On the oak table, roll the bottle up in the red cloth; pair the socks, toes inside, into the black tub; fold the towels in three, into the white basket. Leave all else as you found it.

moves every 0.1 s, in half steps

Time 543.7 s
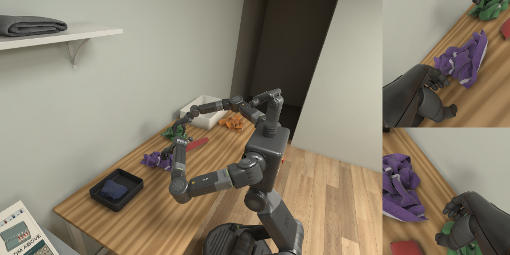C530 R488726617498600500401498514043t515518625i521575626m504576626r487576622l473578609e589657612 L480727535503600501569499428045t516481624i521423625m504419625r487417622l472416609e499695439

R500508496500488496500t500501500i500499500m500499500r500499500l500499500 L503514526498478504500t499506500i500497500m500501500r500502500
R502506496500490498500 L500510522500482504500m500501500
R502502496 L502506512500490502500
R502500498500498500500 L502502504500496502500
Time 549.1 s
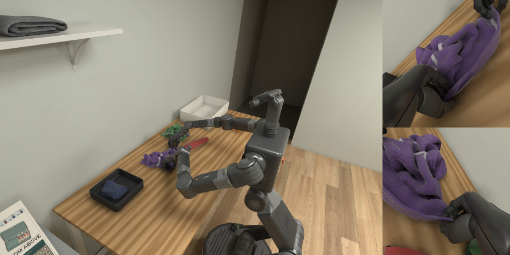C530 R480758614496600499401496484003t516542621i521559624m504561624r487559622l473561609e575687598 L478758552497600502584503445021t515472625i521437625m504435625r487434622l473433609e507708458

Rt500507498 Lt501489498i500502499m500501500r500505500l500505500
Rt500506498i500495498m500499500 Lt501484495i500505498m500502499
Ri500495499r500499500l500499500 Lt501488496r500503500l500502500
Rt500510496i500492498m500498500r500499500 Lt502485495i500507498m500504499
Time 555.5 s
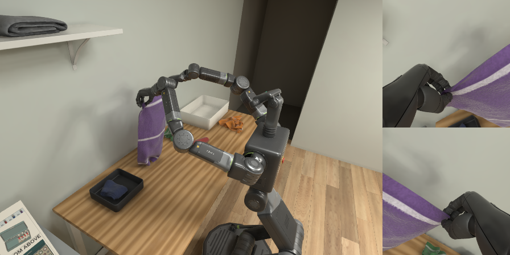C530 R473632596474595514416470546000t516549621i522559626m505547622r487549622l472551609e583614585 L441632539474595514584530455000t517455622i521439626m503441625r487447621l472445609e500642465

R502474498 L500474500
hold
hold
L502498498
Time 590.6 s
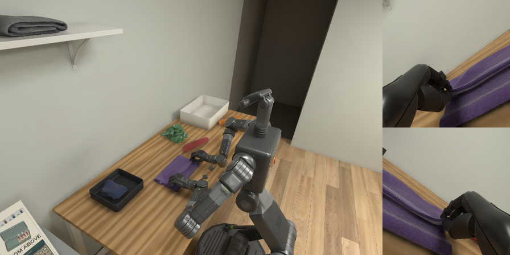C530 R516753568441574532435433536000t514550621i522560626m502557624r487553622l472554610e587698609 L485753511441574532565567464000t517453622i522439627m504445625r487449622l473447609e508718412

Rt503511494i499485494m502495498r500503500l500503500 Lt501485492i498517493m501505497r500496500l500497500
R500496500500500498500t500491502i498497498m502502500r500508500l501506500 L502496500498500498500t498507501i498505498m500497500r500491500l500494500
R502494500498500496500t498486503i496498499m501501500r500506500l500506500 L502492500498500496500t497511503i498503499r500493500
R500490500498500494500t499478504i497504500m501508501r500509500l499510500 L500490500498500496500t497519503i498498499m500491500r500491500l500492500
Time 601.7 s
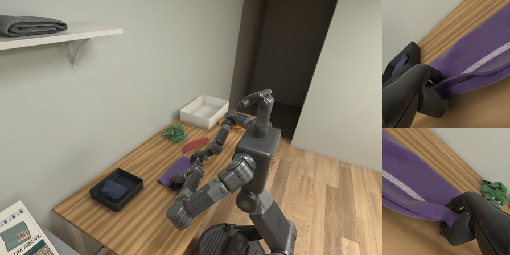C530 R523757562491599505413490548017t517540620i521570625m504575624r487572622l472574609e586685613 L494757508492600505587510452016t517461621i521431625m504428624r487430622l472429609e499710417

Rt499499501l500496500 Lt499502501i500505499r500504500l500504500
Rt499497502i500496500r500496500l500496500 Lt499503502i500504500r500503500
Rt499502500i500494499m500495500 Lt500497499i500506499m500503500
Rt500504499r500497500 Lt500492498i499508499m500504500r500502500l500501500
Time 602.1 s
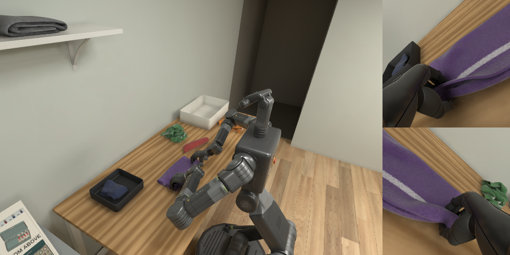C530 R523757562491599505413490548019t516537622i521569625m504572624r487568622l472569609e586685613 L494757508492600505587510452020t516466623i521432625m504430624r487434622l472432609e499710417

Rt501514495i499489498m500493499l500498500 Lt501482493i499513497m501507499r500502500l500502500
Rt501517493i499487497m500492498r500498500 Lt502479491i499515496m501508498
Rt502526486i499481494m500489497r500498500 Lt504470485i499521493m501511497r500502500
Rt502525487i500482494m500489497r500497500l500498500 Lt503472486r500502500l500501500
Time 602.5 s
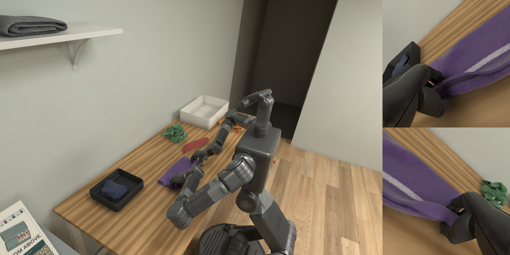C530 R523757562491599505413490548010t517542620i520565624m504568624r487566622l472567609e586685613 L494757508492600505587510452011t517460621i520434625m504432624r487435622l472434609e499710417

Rt503527485i500480493m500489497 Lt503472485i500522493m500511497r500503499l500501500
Rt503527484i500479493r500498500l500498500 Lt502473485i500523492m500511497r500503499l500502500
Rt503528484m501489497r500498500l500498500 Lt502472484m500512496r500504499l500502500
R504506500t503528483i499478492r500497500l500498500 Li499524491m500512496l500503500
Rt503529483m501489497l500498500 Lt501471483r500504500
Ri499477492l500498500
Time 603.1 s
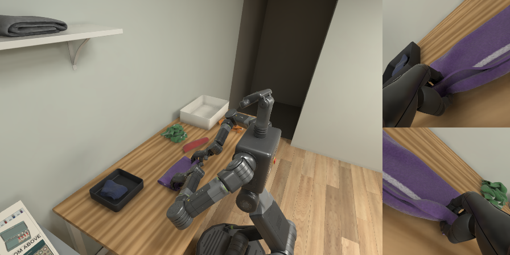C530 R523757562491599505413490548007t517543621i521565625m504566624r487563622l472564609e586685613 L494757508492600505587510452007t519457621i520435625m504434624r487437622l472437609e499710417

R504506500r500498499 L502508496m501512496r501504500
Rt503530482m500489496 Ll500501500
Rm500488496r500497499l500499500 Lt502470483i500525491
Ri498476491 Lr500503499
Lt501470482m500512495
Rt503531482 Lt501469482i498525490m500513496r500504499l501501500
R504506500l500499500 L504508498
hold
Rm501488496r500498500 Lt501468481i497525490r500504499l500501500
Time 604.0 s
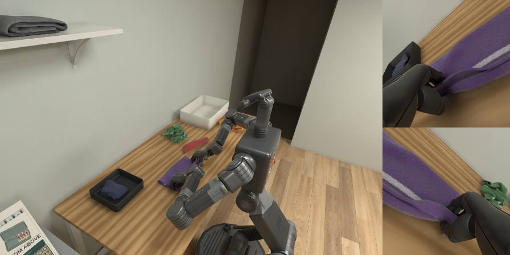C530 R523757562491599505413490548007t517544621i520565625m504565625r487561622l472561609e586685613 L494757508492600505587510452006t521457621i523436626m504436625r487439623l473440609e499710417

Rt504531481i500475491 Lm500513495
Li499526490
Ri500475490 Lt501469481l500501500
Rl501499500 Li502526490
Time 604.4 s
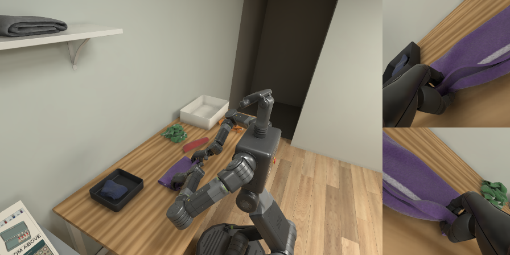C530 R523757562491599505413490548007t517543621i521565625m504564625r487560622l472561609e586685613 L494757508492600505587510452004t524457621i526438626m504439624r487441622l473441609e499710417

Ri499475490m500488495r500498500 Lt497467481r500503499l500501500
Li491523490l500501500
Lt495466480r500502500
Li491524490m501511496l500501500
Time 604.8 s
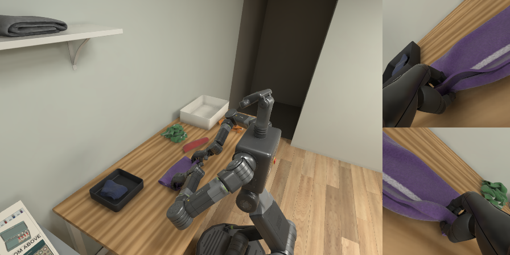C530 R523757562491599505413490548006t517543621i520565625m503564625r487560622l473560609e586685613 L494757508492600505587510452003t524457622i525437626m503439624r487443622l473442609e499710417

hold
Li495526489r500501500
R502500502 L498502498m501512495r500502500l500501500
R498492504498500494500 L494492500496500496500i497527489
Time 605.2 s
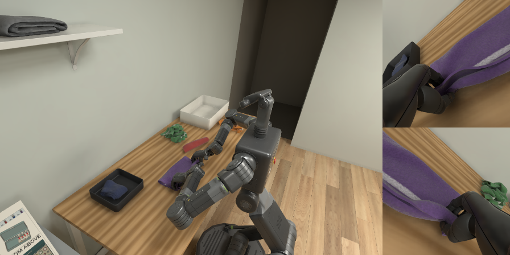C530 R523757562491600504413490548006t517543621i520565625m503564625r487560622l473560609e586685613 L494757508492600505587509452003t522456622i518437626m503440625r487444622l472443609e499710417

R494480508496500492500 L488480502494500494500
R488468510496500492500 L482470504494500492500
R484460510496502492500t504532480 L480460508496500492500t499467480
R484454508496500492500 L480456510496500492500
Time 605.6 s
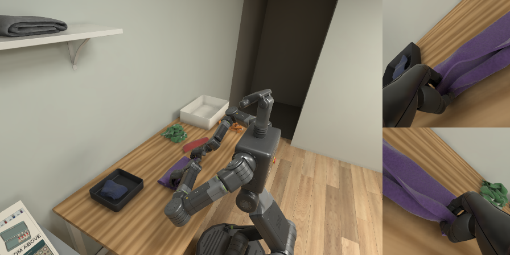C530 R521751564497600502413496548006t517543621i520565625m503564625r487559622l473560609e586680614 L491751510497600502587504451002t522456622i519437626m503441624r487445622l472443609e497707419

R482452510496500494500e496460504 L480452510496500494500
R482448510498500496500 L480450510498498494500i501528488
R480446512i500474490 L478446510
R478446512 L476444513500500500500t499466479e480472514
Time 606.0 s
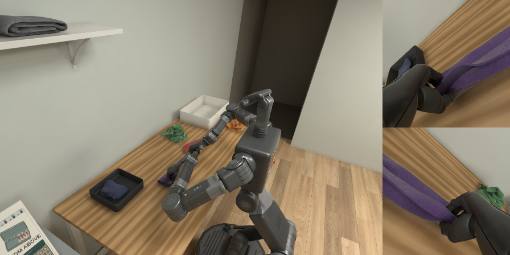C530 R517742566499600500412499548006t518543622i522564625m503563625r487559622l473560609e586673615 L487742512500600500588500452003t524457622i521437626m504441625r487445622l472443609e493703422

R474442515502500502500m501488496r501498499 L472442515500500504500e480470516
R470438517502500504500t503533480 L470438517502500506500e482470516
R466434519504500508500l500499500 L466434519504500508500e484472516
R464430519504500508500t502534480m501488495 L464432521506500508500e484472516
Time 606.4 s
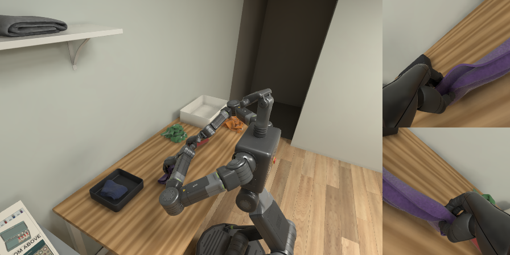C530 R511730570496600502413495548006t519543622i524564626m504563625r488558622l473560609e586667615 L481730515496600502587504451002t524456622i521437626m504440625r487445622l472443609e490697425

R462430519506500510500 L462430521506500510500
R460428521504500510500 L460428521506500510500
R460428521504500510500t502534479r500498500 L460426521504500510500
R461428523504500510500i495474489m500487494l500499500 L460428521504500510500
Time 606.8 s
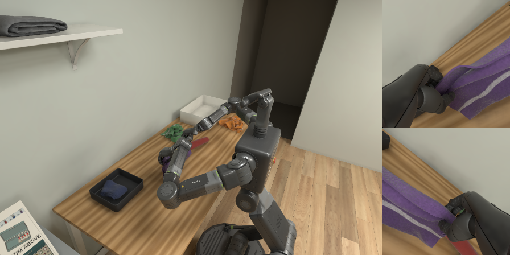C530 R503717574490599505413489548006t519543622i524565626m505563625r488558622l473559609e585661615 L473717520490599505587511452002t524456622i521437626m504440625r487444622l472443609e487692428

R459430523506500508500e492466494 L461430523504500508500
R457428525506500508500i498473489m500487495e490466492 L457430523506500508500
R455426525504500508500e490466492 L455426525506500508500e487462524
R453424525504500508500e492470490 L451424525504500508500
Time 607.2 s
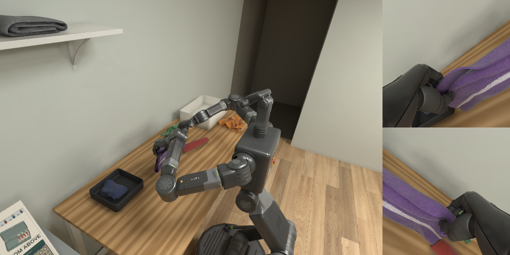C530 R494703579485599508414483548004t520544622i520565626m504562625r488557622l473558609e584655614 L464703525485599508586517452002t524456622i521437626m504440625r487444622l472443609e484686433

R449422527504500508500e486470488 L449422527504498508500
R449424527504500508500e486472488 L449424529504498508500
R449422529504500508500 L449422529504500508500l500501500
R449424529504500508500i500472489 L449424529504500508500
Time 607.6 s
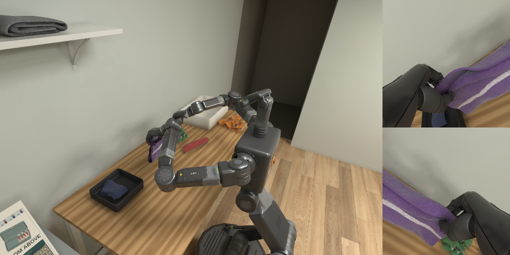C530 R483689585481598511415478547004t520545621i520565626m504562625r488557622l473558609e581649612 L454689531481598510585522453002t524455622i521436626m504440625r487444622l472444609e482678439

R453430525504500508500 L451430525504500508500
R455434523504502508500 L455434523504500508500
R462442521502502506500 L460442521504500506500
R468450519502500506500 L468450517504500506500
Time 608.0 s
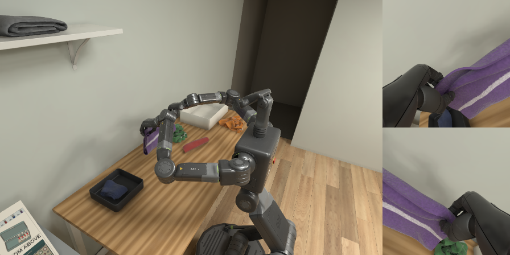C530 R475677590477596513416474547004t519545621i515565626m503562625r488557622l473558609e577646609 L445677535478597513585526453002t524455621i521436626m504440625r487444622l472444609e482672446

R478464512e492484490 L478466510
L490482504m501512495r501502499
hold
hold
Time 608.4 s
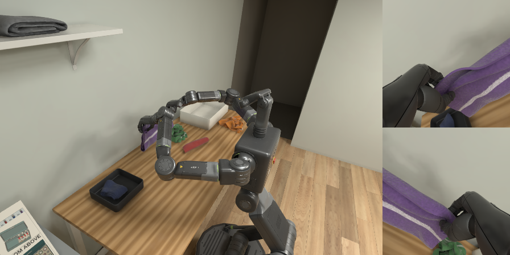C530 R472674591476596513416472546004t519545621i515565626m503562625r488557622l473558609e576643608 L442674537476596513584527453002t524455621i521436626m504440625r487444622l472444609e482670448

Rr500499500
hold
hold
hold
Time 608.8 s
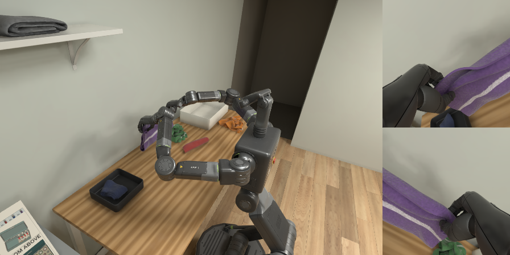C530 R472674591476596513416472546004t519545621i515565626m503562625r488556622l473558609e577644608 L442674537476596513584527453002t524455621i521436626m504440625r487444622l472444609e482670448

hold
hold
hold
hold
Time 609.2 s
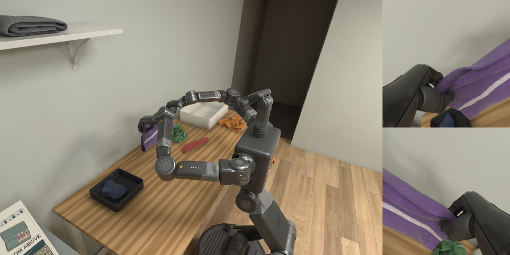C530 R472674591476596513416472546004t519545621i515565626m503562625r488556622l473558609e577644608 L442674537476596513584527453002t524455621i521436626m504440625r487444622l472444609e482670448

hold
hold
hold
hold
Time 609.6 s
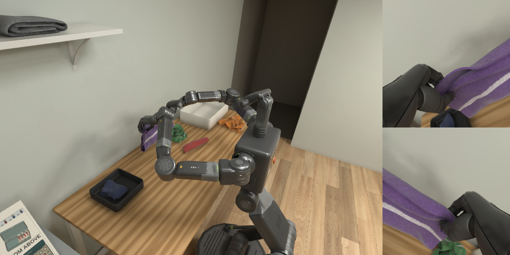C530 R472674591476596513416472546004t519545621i515565626m503562625r488556622l473558609e577644608 L442674537476596513584527453002t524455621i521436626m504440625r487444622l472444609e482670448

hold
hold
hold
hold
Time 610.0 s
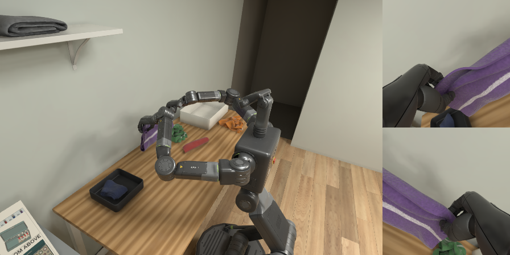C530 R472674591476596513416472546004t519545621i515565626m503562625r488556622l473558609e577644608 L442674537476596513584527453002t524455621i521436626m504440625r487444622l472444609e482670448

hold
hold
hold
hold
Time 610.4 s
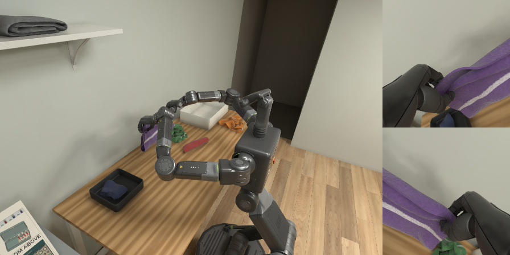C530 R472674591476596513416472546004t519545621i515565626m503562625r488556622l473558609e577644608 L442674537476596513584527453002t524455621i521436626m504440625r487444622l472444609e482670448

hold
hold
hold
hold
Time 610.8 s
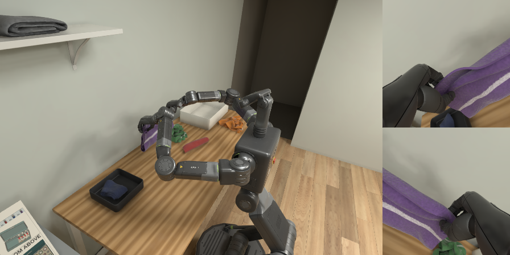C530 R472674591476596513416472546004t519545621i515565626m503562625r488556622l473558609e577644608 L442674537476596513584527453002t524455621i521436626m504440625r487444622l472444609e482670448

B500499500
B500495500
B500490500
B500485500
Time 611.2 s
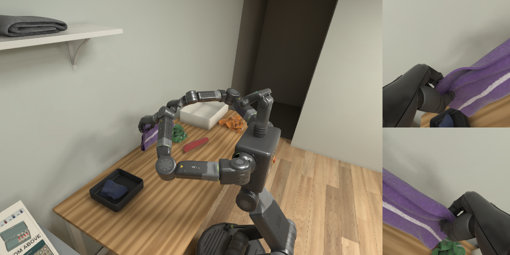C530 R473674592476596514416472546004t519545621i515565626m503562625r488556622l473558609e577644609 L443674538476596514584527453002t524455621i521436626m504440625r487444622l472444609e482670449

R506498504 B500481500
R506498504 L506496504 B501476500
B501471500
B501467500
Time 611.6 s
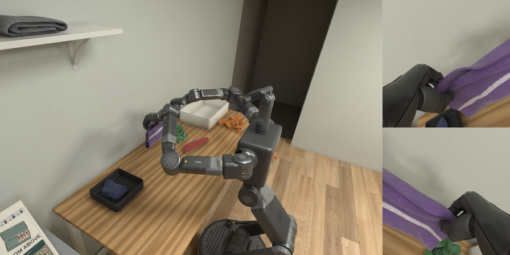C530 R478674602476596513416472546004t519545621i515565626m503562625r488556622l473558609e582644618 L448674548476596514584527453002t524455621i521436626m504440625r487444622l472444609e487670458

B500463500
B500459500
B500455500
L504496502 B501451500
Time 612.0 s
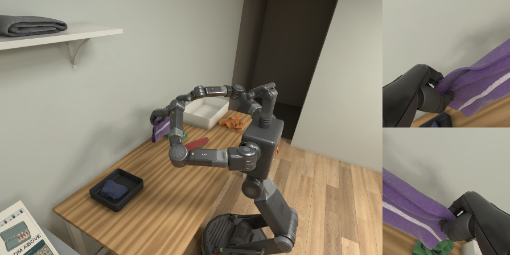C530 R487674618476596513416472546004t519545621i515565626m503562625r488556622l473558609e590644633 L457674563476596514584527453002t524455621i521436626m504440625r487444622l472444609e495670473

B501447500
B501444500
B501441500
B501438500
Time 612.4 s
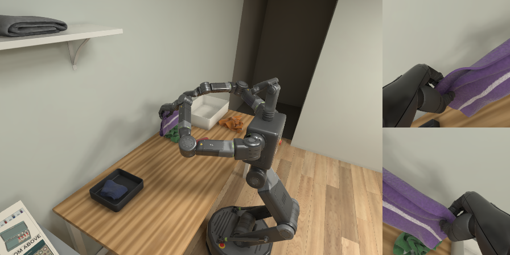C530 R498674639476596513416472546004t519545621i515565626m503562625r488556622l473558609e601644654 L468674585476596514584527453002t524455621i521436626m504440625r487444622l472444609e506670494

B501436500
B501435500
B501432500
B501431500
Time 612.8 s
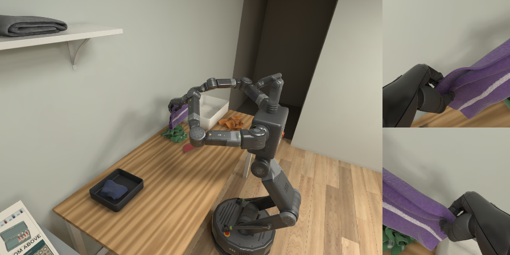C530 R511674664476596513416472546004t519545621i515565626m503562625r488556622l473558609e614644678 L481674610476596514584527453002t524455621i521436626m504440625r487444622l472444609e519670518

B501429500
B501429500
B501427500
B501427500
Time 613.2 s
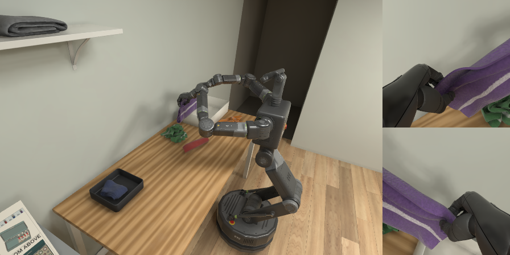C530 R525674691476596513416472546004t519545621i515565626m503562625r488556622l473558609e628644704 L495674637476596513584527453002t524455621i521436626m504440625r487444622l472444609e533670545

B501428500
B501428499
B501430500
B501430500
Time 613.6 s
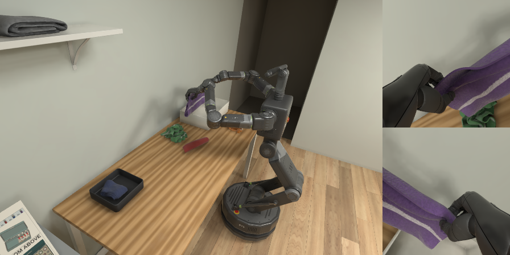C530 R540674718476596513416472546004t519545621i515565626m503562625r488556622l473558609e642644731 L510674664476596513584527453002t524455621i521436626m504440625r487444622l472444609e547670571

B501432500
B501434500
B501435500
B501439500
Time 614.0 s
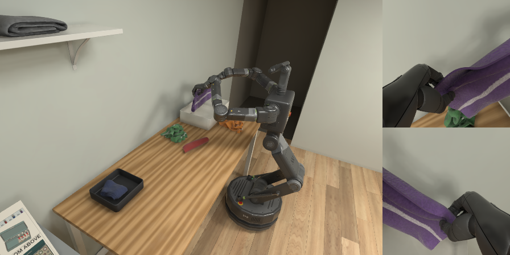C530 R553674742476596513416472546004t519545621i515565626m503562625r488556622l473558609e655644756 L523674688476596513584527453002t524455621i521436626m504440625r487444622l472444609e560670596

B500441500
B500444500
B501446500
B501450500
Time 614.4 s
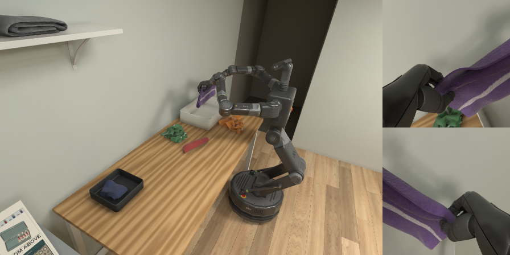C530 R564674763475596513416472546004t519545621i515565626m503562625r488556622l473558609e667644777 L534674709476596513584527453002t524455621i521436626m504440625r487444622l472444609e571670617

B501455500
B500458500
B500463500
B500467500
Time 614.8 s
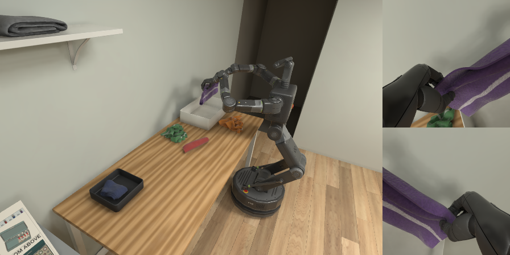C530 R572674778476596513416472546004t519545621i515565626m503562625r488556622l473558609e675644793 L542674724476596513584527453002t524455621i521436626m504440625r487444622l472444609e580670633

B501471500
B501476500
B500481500
B500485500
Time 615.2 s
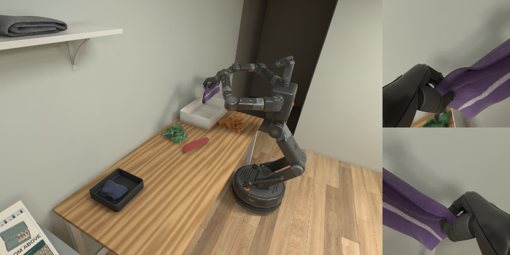C530 R576674787476596513416472546004t519545621i515565626m503562625r488556622l473558609e680644802 L546674733476596513584527453002t524455621i521436626m504440625r487444622l472444609e585670642

B500490500
B500495500
hold
hold
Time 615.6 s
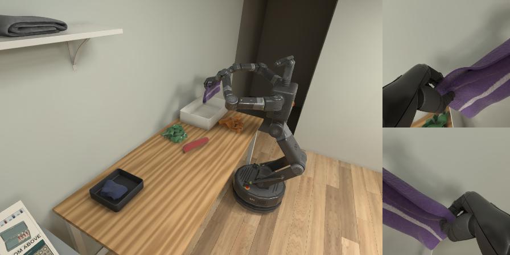C530 R577674788476596513416472546004t519545621i515565626m503562625r488556622l473558609e681644805 L547674734476596513584527453002t524455621i521436626m504440625r487444622l472444609e586670645

hold
hold
hold
hold
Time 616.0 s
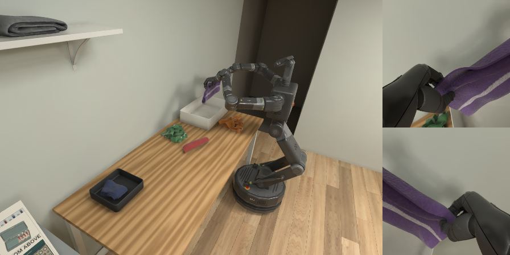C530 R577674788476596513416472546004t519545621i515565626m503562625r488556622l473558609e681644805 L547674734476596513584527453002t524455621i521436626m504440625r487444622l472444609e586670645

hold
hold
hold
hold
